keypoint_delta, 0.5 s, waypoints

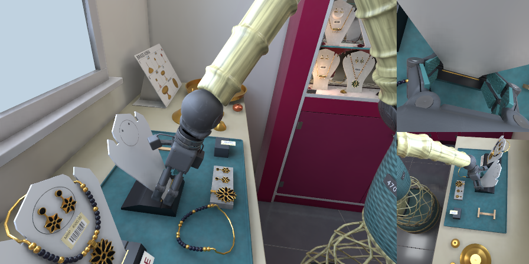R -64 402 422, -34 94 5, 13 0 99, 95. Base. Camera 457, 2 50 87, 100 -4 0

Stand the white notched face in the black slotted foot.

R506503499497499511495497493 B500500500
